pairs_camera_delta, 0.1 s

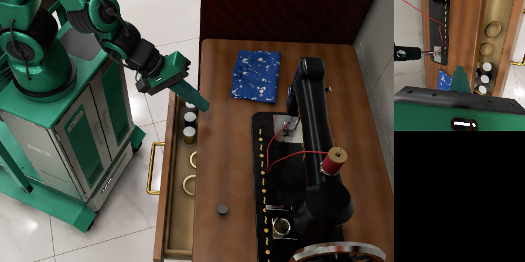R 17 -66 1027, 68 49 55, -72 30 62, 0. Camera 1697, 2 -56 -83

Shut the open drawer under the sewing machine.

position x=-29 y=+39 z=-18 rotation rx=-0.1 ry=-1.5 rz=-0.2
